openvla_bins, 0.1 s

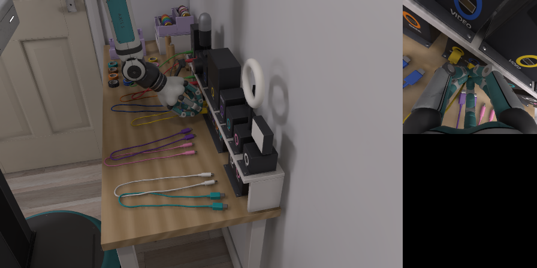R -14 -87 1138, 73 44 53, 0 77 -64, 9, tips 0 -14 145, 10 -4 144, 7 9 144, -6 11 145, -11 -5 144. Base. Camera 682, -2 -80 -60

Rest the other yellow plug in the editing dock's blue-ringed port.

129 129 128 128 128 128 0 128 128 128 128 128 128 128 128 128 128 128 128 128 128 128 128 128 128
